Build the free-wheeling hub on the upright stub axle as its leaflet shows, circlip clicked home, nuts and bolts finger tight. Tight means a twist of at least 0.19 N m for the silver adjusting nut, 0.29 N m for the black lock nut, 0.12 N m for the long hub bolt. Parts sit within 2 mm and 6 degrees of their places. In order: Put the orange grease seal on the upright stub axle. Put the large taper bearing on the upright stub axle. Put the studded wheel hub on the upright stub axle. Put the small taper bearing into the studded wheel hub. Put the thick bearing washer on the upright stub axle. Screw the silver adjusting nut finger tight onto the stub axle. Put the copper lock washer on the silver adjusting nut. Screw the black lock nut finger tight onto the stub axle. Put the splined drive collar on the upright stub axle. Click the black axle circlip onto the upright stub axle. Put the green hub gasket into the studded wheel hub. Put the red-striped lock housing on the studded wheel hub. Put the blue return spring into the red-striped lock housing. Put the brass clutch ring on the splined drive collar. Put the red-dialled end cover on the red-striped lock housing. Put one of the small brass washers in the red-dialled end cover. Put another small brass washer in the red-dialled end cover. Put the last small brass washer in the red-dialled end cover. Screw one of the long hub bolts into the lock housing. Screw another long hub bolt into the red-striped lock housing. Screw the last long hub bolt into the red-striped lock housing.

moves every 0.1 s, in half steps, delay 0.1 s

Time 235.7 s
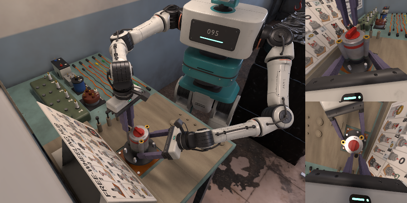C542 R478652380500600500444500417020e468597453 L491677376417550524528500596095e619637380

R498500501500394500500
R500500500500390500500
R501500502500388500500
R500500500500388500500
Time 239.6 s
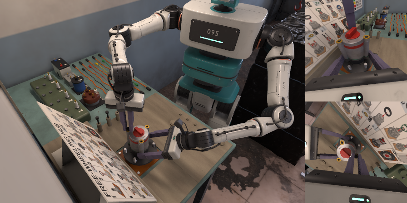C542 R477655380500600500404500528014e467594454 L491677376417550524528500596095e619638380

R502500499500606500500e501500502
R502500499500608500500
R500500500500606500500
R500500500500606500500
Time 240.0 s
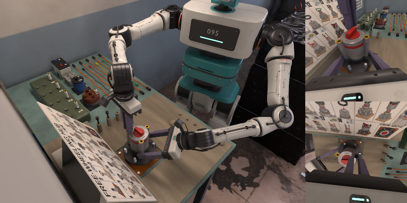C542 R477655380500600500444500583014e467594454 L491677376417550524528500596095e619637380

R500500500500608500500e500500500
R500500500500608500500
R500500500500606500500
R500500500500606500500
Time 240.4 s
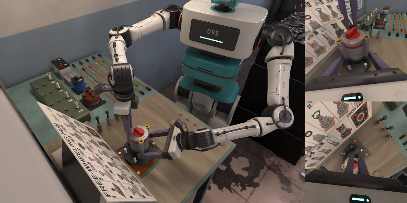C542 R477655380500600500531500595014e467595454 L491677376417550524528500596095e619637380

R500500500500608500500e500500500
R500500500500608500500
R500500500500606500500
R501500502500606500500
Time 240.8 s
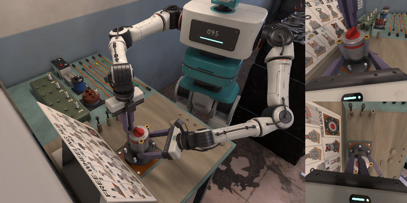C542 R477656380500600500590500543014e467596454 L491677376417550524528500596095e619638380

R501500502500608500500
R501500502500608500500e502500499
R503500501502606499500
R503500501501606497500
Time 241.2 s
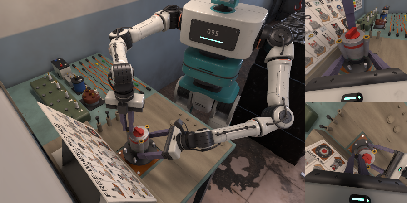C542 R477656380500600500594500465014e468597454 L491677376417550524528500596095e619637380

R503500501499608498500
R503500501500602500500
R503500501500572500500e500500500
R503500501500542500500
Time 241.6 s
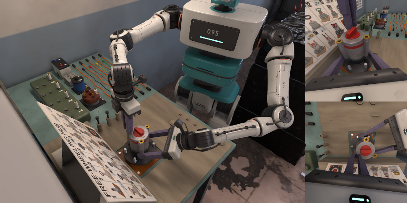C542 R477656380500600500549500413014e468598454 L491677376417550524528500596095e619637380

R503500501501528497500
R503500501501524497500
R503500501500524500500
R502500499500526500500
